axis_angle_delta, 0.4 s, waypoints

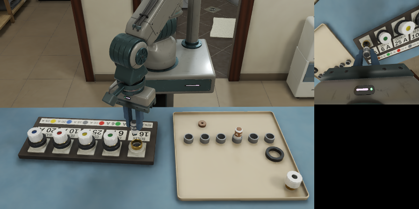R 524 -71 130, 1 0 -100, -44 -90 0, 21. Base. Camera 1145 -11 710, -77 0 -64, 1 100 -1

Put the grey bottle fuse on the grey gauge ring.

position: -0.1 0.1 -1.9; rotation: -0.21 -0.37 -0.91 0.5; gripper: 0.0
base: 0.0 0.0 0.0
